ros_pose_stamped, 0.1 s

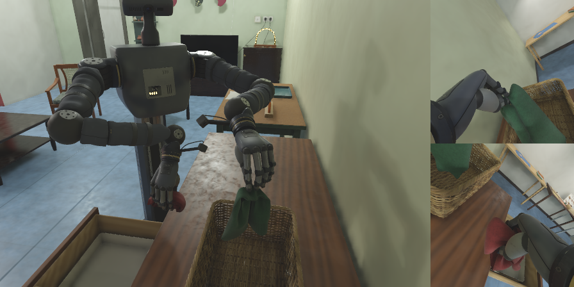R 481 -115 894, 3 -2 -100, 76 -65 3, 17, tips 15 29 124, 21 62 125, 4 61 125, -12 56 122, -28 57 109. L 753 -12 1092, 47 -16 -87, -82 28 -50, 0, tips 16 -37 125, 22 -51 126, 4 -50 125, -13 -47 122, -28 -49 109. Base. Camera 1167 -341 1445, -79 45 -43, 49 87 0
right_pose: {position: {x: 0.4815, y: -0.1149, z: 0.8936}, orientation: {x: 0.909, y: 0.416, z: 0.008, w: 0.015}}
right_gripper: {position: 0.0175}
right_thumb: {thumb_x: 0.0148, thumb_y: 0.0288, thumb_z: 0.1244}
right_index: {index_x: 0.0212, index_y: 0.0617, index_z: 0.1253}
right_middle: {middle_x: 0.0039, middle_y: 0.0609, middle_z: 0.1248}
right_ring: {ring_x: -0.0121, ring_y: 0.0556, ring_z: 0.1221}
right_little: {little_x: -0.0280, little_y: 0.0571, little_z: 0.1093}
left_pose: {position: {x: 0.7535, y: -0.0120, z: 1.0921}, orientation: {x: -0.565, y: 0.784, z: -0.208, w: 0.151}}
left_gripper: {position: 0.0000}
left_thumb: {thumb_x: 0.0156, thumb_y: -0.0370, thumb_z: 0.1247}
left_index: {index_x: 0.0218, index_y: -0.0509, index_z: 0.1259}
left_middle: {middle_x: 0.0036, middle_y: -0.0496, middle_z: 0.1252}
left_ring: {ring_x: -0.0126, ring_y: -0.0467, ring_z: 0.1216}
left_little: {little_x: -0.0278, little_y: -0.0491, little_z: 0.1091}
base: {forward: 0.0000, left: 0.0000, turn_left: 0.000}

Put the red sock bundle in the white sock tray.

right_pose: {position: {x: 0.4817, y: -0.1719, z: 0.8905}, orientation: {x: 0.923, y: 0.384, z: 0.008, w: 0.015}}
right_gripper: {position: 0.0146}
right_thumb: {thumb_x: 0.0152, thumb_y: 0.0302, thumb_z: 0.1244}
right_index: {index_x: 0.0211, index_y: 0.0602, index_z: 0.1249}
right_middle: {middle_x: 0.0038, middle_y: 0.0610, middle_z: 0.1256}
right_ring: {ring_x: -0.0121, ring_y: 0.0553, ring_z: 0.1220}
right_little: {little_x: -0.0280, little_y: 0.0576, little_z: 0.1093}
left_pose: {position: {x: 0.7541, y: -0.0117, z: 1.0505}, orientation: {x: -0.568, y: 0.788, z: -0.193, w: 0.140}}
left_thumb: {thumb_x: 0.0165, thumb_y: -0.0543, thumb_z: 0.1186}
left_index: {index_x: 0.0201, index_y: -0.0396, index_z: 0.1214}
left_middle: {middle_x: 0.0041, middle_y: -0.0463, middle_z: 0.1237}
left_ring: {ring_x: -0.0125, ring_y: -0.0473, ring_z: 0.1214}
left_little: {little_x: -0.0277, little_y: -0.0490, little_z: 0.1091}
